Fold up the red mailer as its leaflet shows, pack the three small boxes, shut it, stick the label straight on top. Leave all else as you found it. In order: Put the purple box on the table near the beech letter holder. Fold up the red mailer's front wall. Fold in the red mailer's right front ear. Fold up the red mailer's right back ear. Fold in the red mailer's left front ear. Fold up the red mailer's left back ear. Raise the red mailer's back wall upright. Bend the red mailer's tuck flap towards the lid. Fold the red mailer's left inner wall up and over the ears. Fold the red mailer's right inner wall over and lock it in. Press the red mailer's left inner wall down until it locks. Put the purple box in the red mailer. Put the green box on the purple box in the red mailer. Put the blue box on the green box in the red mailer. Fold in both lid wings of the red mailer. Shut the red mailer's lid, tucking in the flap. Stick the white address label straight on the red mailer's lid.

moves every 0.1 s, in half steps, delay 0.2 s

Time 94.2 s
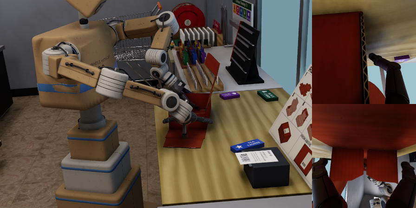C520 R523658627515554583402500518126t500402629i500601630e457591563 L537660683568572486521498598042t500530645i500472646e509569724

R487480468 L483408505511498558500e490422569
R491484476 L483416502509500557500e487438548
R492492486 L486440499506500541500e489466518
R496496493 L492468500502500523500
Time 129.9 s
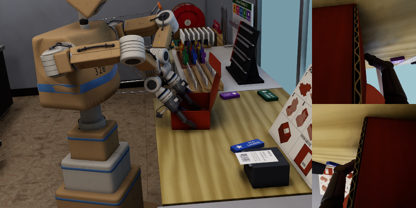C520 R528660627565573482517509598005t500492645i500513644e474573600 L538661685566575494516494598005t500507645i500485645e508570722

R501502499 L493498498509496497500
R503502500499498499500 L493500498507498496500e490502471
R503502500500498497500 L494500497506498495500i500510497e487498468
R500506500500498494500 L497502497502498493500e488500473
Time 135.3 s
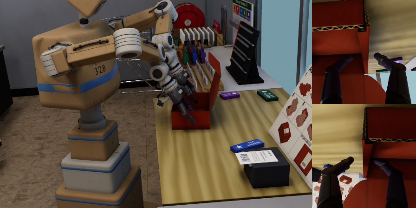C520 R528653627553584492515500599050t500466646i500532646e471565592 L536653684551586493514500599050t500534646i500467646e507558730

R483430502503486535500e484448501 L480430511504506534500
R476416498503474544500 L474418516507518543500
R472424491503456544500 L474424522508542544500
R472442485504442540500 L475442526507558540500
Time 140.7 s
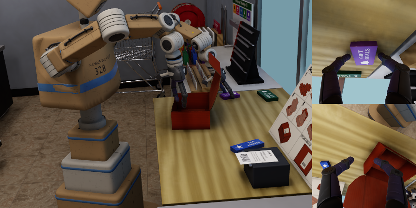C520 R516629613509599507466496594050t500466646i500532646e461548583 L579662719543589512472501596071t500544646i500457647e512575744

Lt500488500i500512500
Lt500488500i500512500
Lt500488500i500512500
Lt500499499i500504499
Lt500494498i500511497
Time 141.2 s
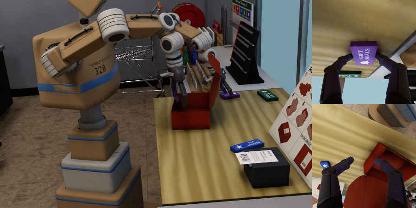C520 R516629613509599507466496594050t500466646i500532646e461548583 L579662719543589512472501596052t500534646i500466647e512575744

Lt500489497i500519495
Lt500487497
Lt500485497i500520495
L497486500
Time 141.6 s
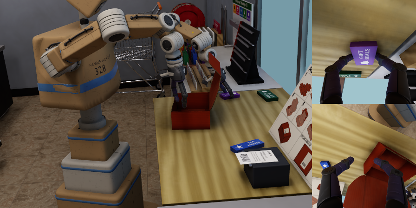C520 R516629613509599507466496594050t500466646i500532646e461548583 L579662719543589512472501596050t500534646i500467646e512575744

L497472500
L496444501
L490420501
L473402506500502500500
L451402512501506501500e482432539
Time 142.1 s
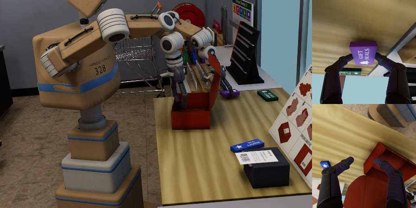C520 R516629613509599507466496594050t500466646i500532646e461548583 L579655719543589512472501596049t500533646i500467646e512569746

L420420511501510501500
L394446506500514500500
L377470489500516500500e476454542
L374488470501516501500e480454508
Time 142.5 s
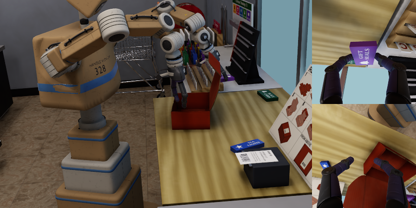C520 R516629613508599507466496594050t500466646i500532646e461548583 L567637721544589510477501597049t500533646i500467646e507557758

L392498440501516501500e489458461
L417502416501516501500e498474431
L439504390500516503500e502486402
L453506377500516503500e501498392
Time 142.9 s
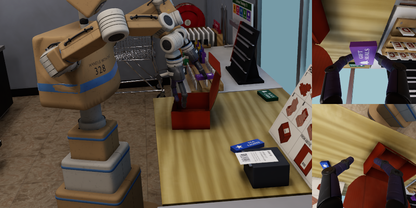C520 R516629613508599507466496594050t500466646i500532646e461548583 L545635712546589504489501599049t500533646i500467646e504548753

L462504371501518501500e497506388
L464504367500518500500e490512389
L464504370499516501500e481514392
L467504380499516501500
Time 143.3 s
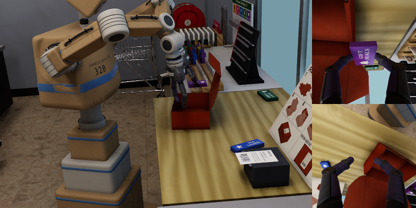C520 R516629613508599507466496594050t500466646i500532646e461548583 L536636687545589500501500600049t500533646i500467646e503548730

L475500409500512500500
L482500440499508499500
L490498471
L495498491
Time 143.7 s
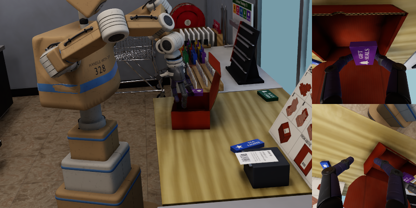C520 R516629612509599507466496594050t500466646i500532646e461548583 L530637664544590496510499600049t500533646i500467646e498551714

hold
hold
L499496501500502500500
L499500501
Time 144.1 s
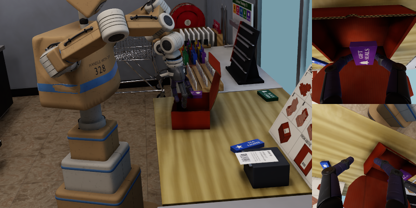C520 R516629612509599507466496594050t500466646i500532646e461548583 L529638661545589495511500599049t500533646i500467646e498551713

L498516504
L498538504
L498566504
L500584503
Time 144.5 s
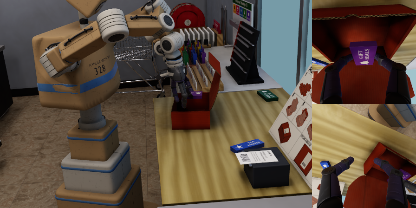C520 R516629612509599507466496594050t500466646i500532646e461548583 L529640662545589495512500599049t500533646i500467646e499554712

L500582503e510554485
L497562503499502499500e505538487
L497542503e504530493
L497522503
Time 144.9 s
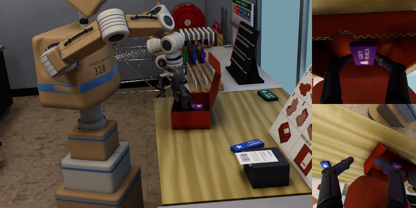C520 R516629612509599507466496594050t500466646i500532646e461548583 L530656662545589495512500599049t500533646i500467646e501564709

L499506501
hold
hold
hold
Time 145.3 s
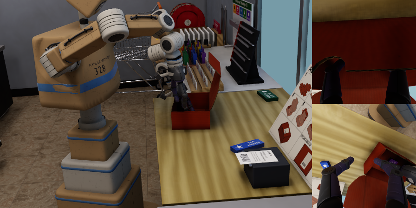C520 R516629612509599507466496594050t500466646i500532646e461548583 L530661662545589494513500599049t500533646i500467646e501566709

hold
L498498504
hold
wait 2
Lt500493499i500510499
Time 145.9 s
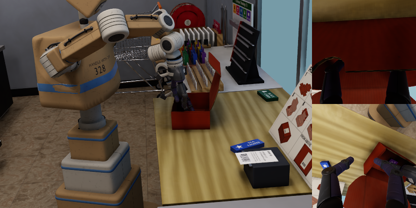C520 R516629612509599507466496594050t500466646i500532646e461548583 L530661662545589494513500599052t500534646i500466647e501566709

Lt500501500i500501500
Lt500502500i500498500
L500500503t500504500i500496500
Lt500510500i500490500
Lt500514500i500485500
Lt500511500i500489500
hold
Lt500501500i500499500
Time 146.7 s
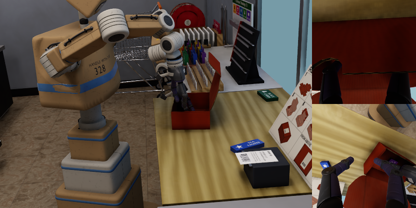C520 R516629612509599507466496594050t500466646i500532646e461548583 L530661662545589494513500599075t500546646i500454647e501567709

hold
L497484503
L497464503
L498432504
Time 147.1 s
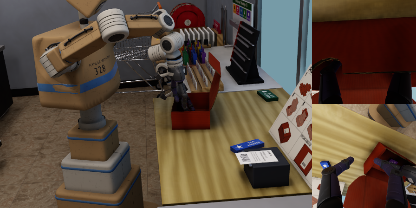C520 R516629612509599507466496594050t500466646i500532646e461548583 L530661662545589494513500599080t500548646i500452647e501566709

L500400506501500501500
L502392523500500506500
L508410553502500511500e503438565
L519440588504500519500e514454591
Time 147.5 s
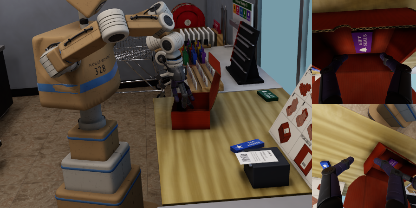C520 R516629612509599507466496594050t500466646i500532646e461548583 L530643664544590494513500599080t500548646i500452647e501555715

L528462616503500524500
L534480630503498527500
L538486632503496527500
L542490630503496524500
